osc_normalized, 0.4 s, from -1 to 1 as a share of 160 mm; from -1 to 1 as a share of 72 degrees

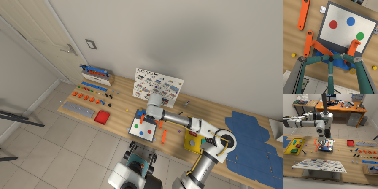R 485 75 892, 0 0 -100, 3 100 0, 10, tips 0 -10 199, 10 7 199, -11 6 199. Base. Camera 238 27 1680, 44 24 -87, 47 -88 0

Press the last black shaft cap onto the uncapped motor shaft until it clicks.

[0.005, -0.001, -0.034, 0.000, 0.000, 0.000, 1.00, 0.000, 0.000, 0.000, 0.000, 0.000, 0.000, 0.000, 0.000, 0.000, 0.000, 0.000, 0.000]
